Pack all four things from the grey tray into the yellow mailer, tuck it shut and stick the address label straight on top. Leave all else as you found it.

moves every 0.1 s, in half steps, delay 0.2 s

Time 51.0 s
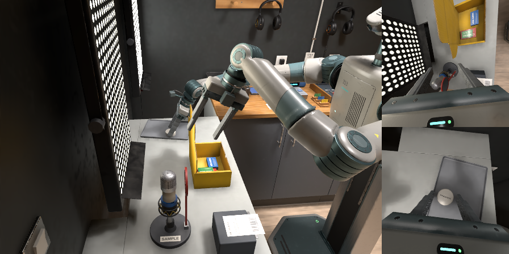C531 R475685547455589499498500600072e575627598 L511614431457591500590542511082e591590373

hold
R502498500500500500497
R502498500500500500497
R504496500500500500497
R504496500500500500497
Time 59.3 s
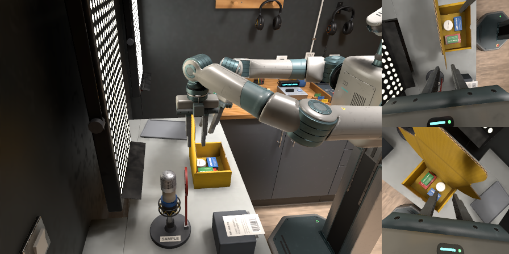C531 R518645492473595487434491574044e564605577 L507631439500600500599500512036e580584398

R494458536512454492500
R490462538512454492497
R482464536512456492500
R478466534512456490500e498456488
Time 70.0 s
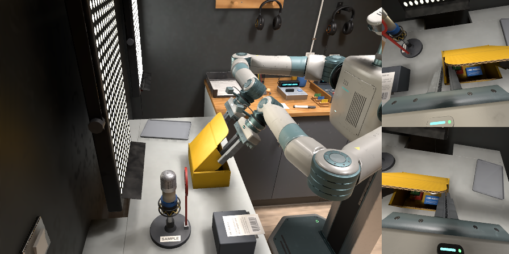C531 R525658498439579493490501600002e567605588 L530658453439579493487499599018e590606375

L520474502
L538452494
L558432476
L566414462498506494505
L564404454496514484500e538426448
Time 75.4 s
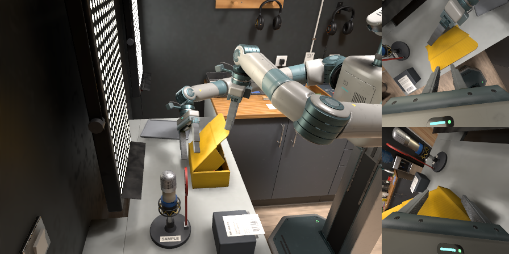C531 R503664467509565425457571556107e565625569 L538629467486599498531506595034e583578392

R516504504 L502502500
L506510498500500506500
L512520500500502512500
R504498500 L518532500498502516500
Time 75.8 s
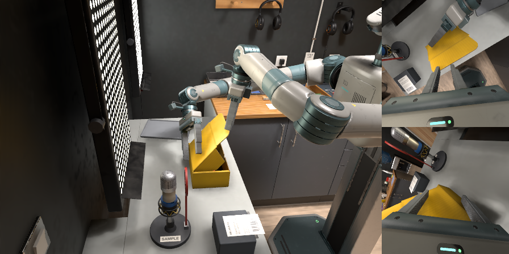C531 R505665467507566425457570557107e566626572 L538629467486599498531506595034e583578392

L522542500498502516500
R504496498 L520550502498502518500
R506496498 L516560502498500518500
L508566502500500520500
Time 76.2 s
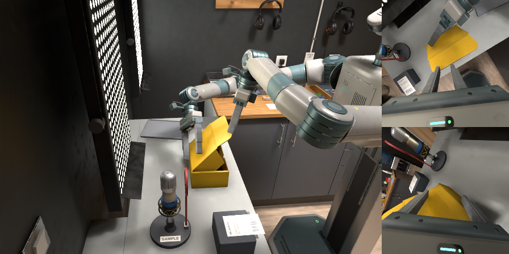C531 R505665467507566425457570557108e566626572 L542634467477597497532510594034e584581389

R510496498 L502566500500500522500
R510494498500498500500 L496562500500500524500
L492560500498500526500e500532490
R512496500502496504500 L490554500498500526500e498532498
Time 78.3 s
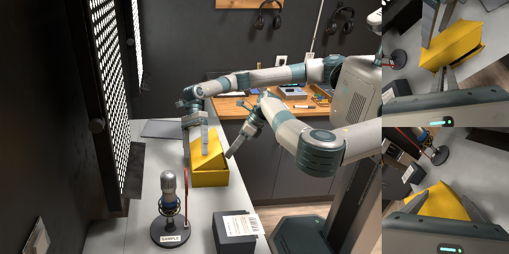C531 R508666468504575434438554557107e565622573 L539664467451587496530521593010e584599385

R510520500522486512497 L510502500
R510520500522486512500 L510500500
R508518502520488510500 L508498500
L504496500
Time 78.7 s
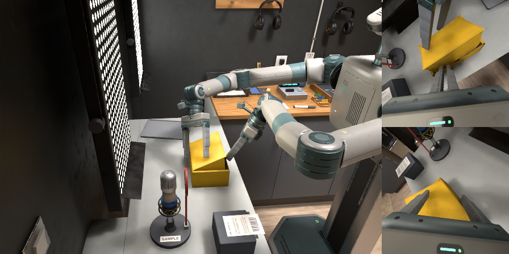C531 R509667468504581441431545557104e564619570 L541666467451587496530521593010e584600385

hold
hold
hold
hold
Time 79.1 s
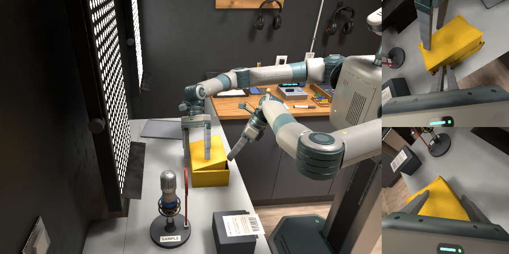C531 R509668468504584445429541557104e563618568 L541666467451587496530521593010e584600385

L516486502
L530478498498502502507
R504510502510494506500 L546472476492512500500
R504510506516490508500 L552472448486522500507e528464450
R506514506524486510500 L548478418480532498500
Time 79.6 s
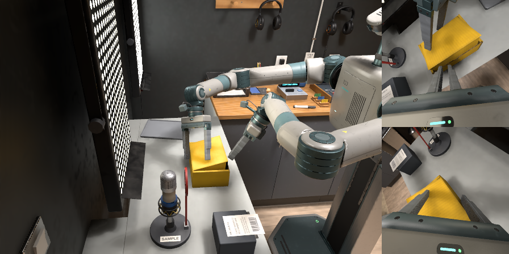C531 R509669468504584446428540557104e563618568 L545663466450587496531522592017e584598384

R506514504528488508497 L542484402478536498508
R506514502528488508497 L534490392476538498500
R504514502528492508500 L530494390476538498508
R504514502526494506500 L526494390476540498500e584482402
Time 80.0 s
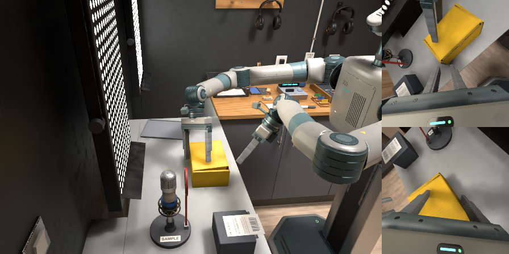C531 R510671469504591458423529556101e562614562 L551660451450586496548532582032e593593370

R504512502522494506500 L524496390476540498507e592482402
R504508502514496504500 L524496390476540498500e596484410
R504508502508498502500 L522498388474538498500e600488412
L520496390474538498500
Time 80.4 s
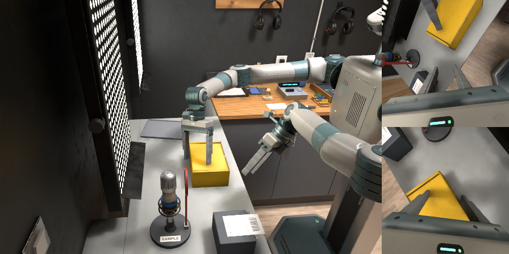C531 R510672469503595469420520557101e561610556 L555660433449586495565542563047e607590354

L518496390474538500500
L518496390476540500500
L518498390476540498500
L516500390476538498500e614504442
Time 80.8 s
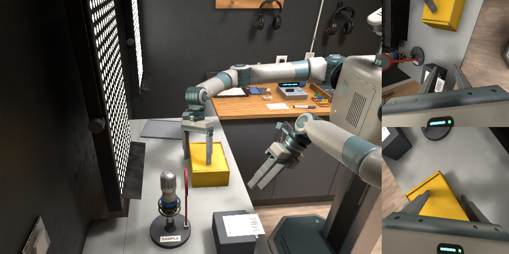C531 R510672469503595470420520557101e561610556 L558659414448585495577549541047e625589340

L512502394476536498500
L508502412480532500500
L506500434484524500500
L504498462490514500500
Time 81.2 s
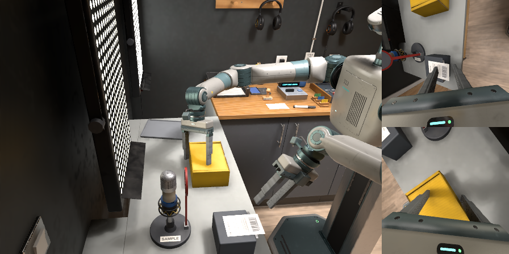C531 R510672469503595470420520557101e561609556 L560660396448585495584552517047e644591331

hold
hold
hold
hold
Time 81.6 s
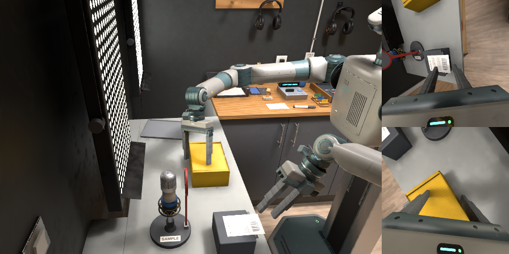C531 R510672469503595470420520557101e561609556 L560660391448585494584553510047e649591330

hold
hold
L500498504
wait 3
R500492502 L492512502
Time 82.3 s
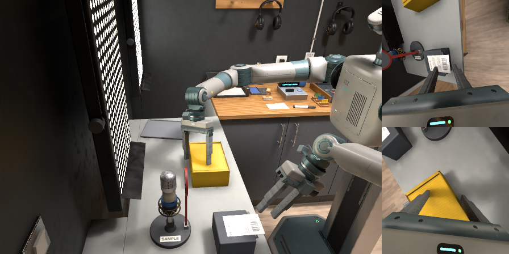C531 R510672469503595470420520557101e561609556 L560660391448585494584553510047e648591330

R496472504502500504487 L484528500
R498442516504500506500 L474544498
R502418536506502510462 L472550498
R520418566508504516500 L474548498
R536430594510506520476 L476538500
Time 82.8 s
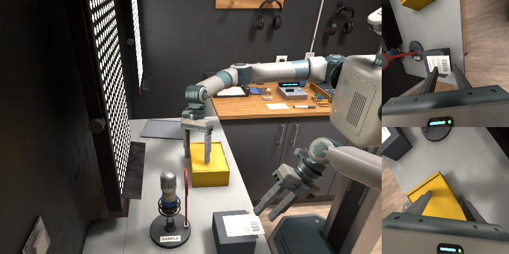C531 R509667470501596472420518557074e561605557 L557665391448585494585552510047e645594331

R550444612510506520500 L476516500
R552450618510506520476 L476494500e480490508
R554456620510506520500e532462620 L482476500
R554458620512506520486 L492470502500500500460
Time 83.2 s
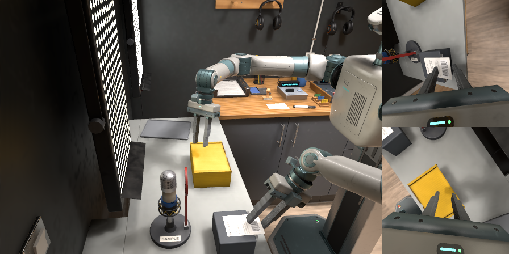C531 R514656484490597477421506560025e563598577 L552671390448585494585552510047e642595332

R556460622512506522500 L500476502500500500460
R556462622512506522500 L502486502500500500467
R556462622512506520500
R554462622512506520500
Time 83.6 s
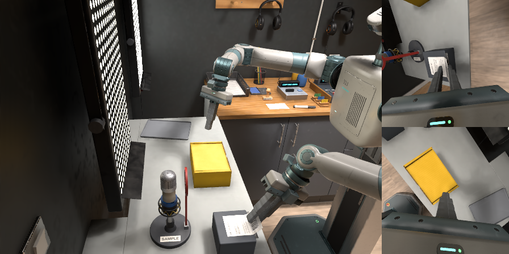C531 R523649503477596484423492563000e570592596 L550667390448585494585552510005e642593332

R554462622512506520500
R552464616512506520500
R544470598510506516500
R532476574506504512500
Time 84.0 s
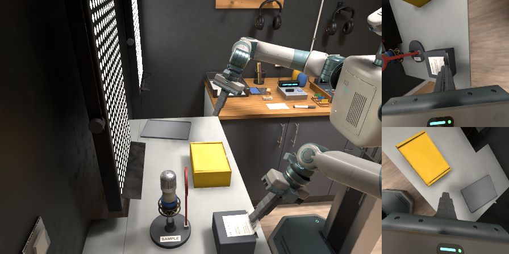C531 R532643523464593491427478565000e580588613 L551667390448585494585552510000e642592332

R520486544504502506500
hold
hold
L500498500500500502500
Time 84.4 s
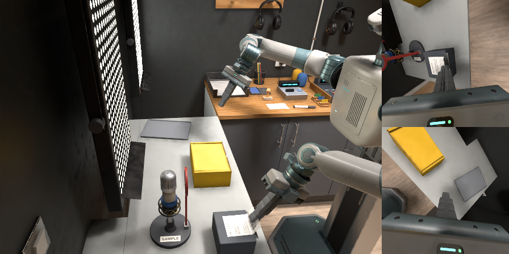C531 R537639535458590495430471565000e586588620 L551667390448585494585552510000e642592332

hold
hold
hold
hold
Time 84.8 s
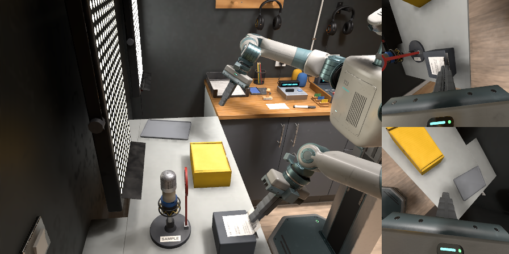C531 R537639535458591495430471565000e586588620 L551667390448585495585552510000e642593332

hold
R500500502
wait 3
L512484502
L522470504
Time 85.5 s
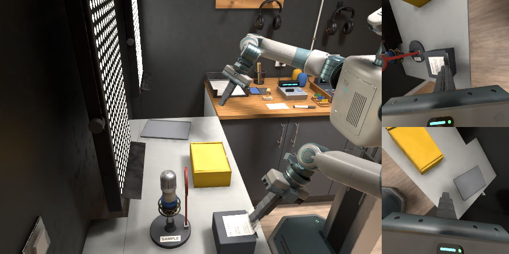C531 R537639535458591495430471565000e586588620 L551667390448585495585553510000e642593332

L540450506
L550432508
L548410506
L536398510
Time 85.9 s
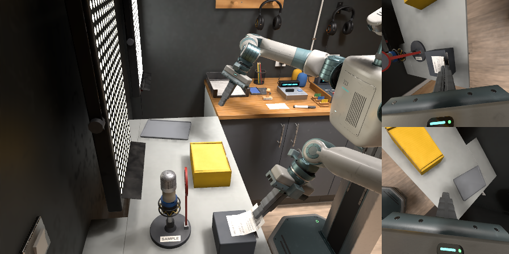C531 R537639535458591495430471565000e586588620 L555660391447585495584553510000e646591331

L508406536e476454514
Re500494498 L480428570e424444536
L454454600
L442474616
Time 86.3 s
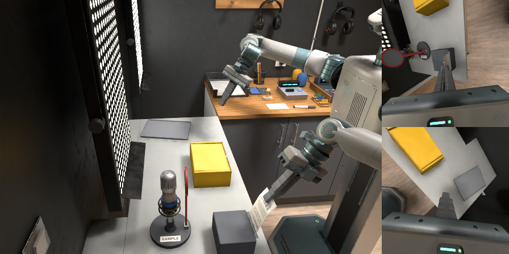C531 R537639535458591495430471565000e586588620 L558645396447585495584553510000e645585332

L440486624
L440492624500502500500
L440494626e372472594
L440496624e380476600
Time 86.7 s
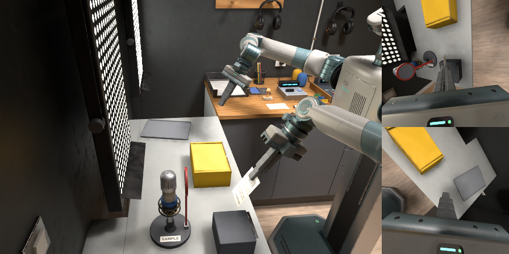C531 R537639535458591495430471565000e586587620 L548642415448585494585553510000e623578344

L440498624e388476606
L440500624
L440500624
L440500624
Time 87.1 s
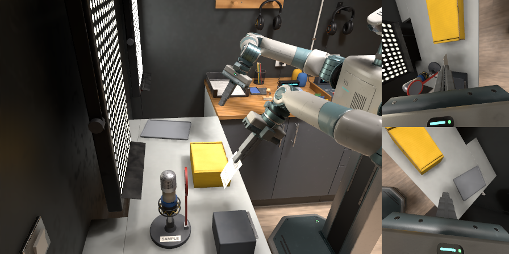C531 R537639535458591495430471565000e586587620 L538642436448585494585552509000e604573361

L438500624
L438500624e424500622
L438502622500502502500
L440502616
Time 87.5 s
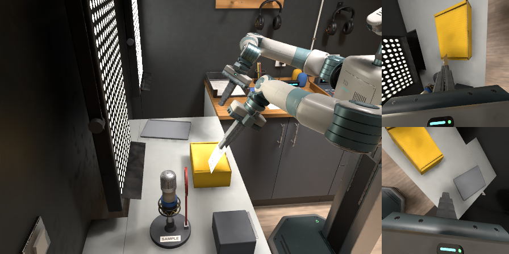C531 R537639535458591495430471565000e586587620 L528642456448585494585552509000e590573380

L450502596
L462500572
L478500540
hold
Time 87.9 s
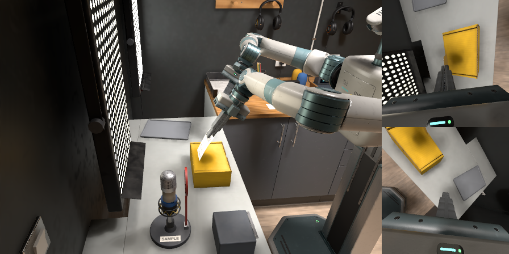C531 R537639536458591495430471565000e586587620 L518643474448585494585552508000e582574398

hold
hold
hold
hold
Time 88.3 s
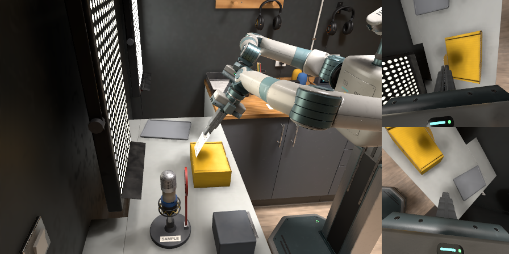C531 R537639535458591495430471565000e586587620 L517643476447585495584553508000e581574400

hold
hold
L504498494
hold
hold
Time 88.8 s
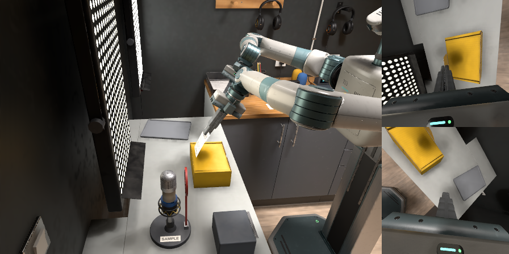C531 R537639536458591495430471565000e586587620 L517643476447585495584553508000e581574400

hold
hold
L504512500502502500500
R502498496500502500500 L508528500
R496500484498504496500 L520540502502502500500
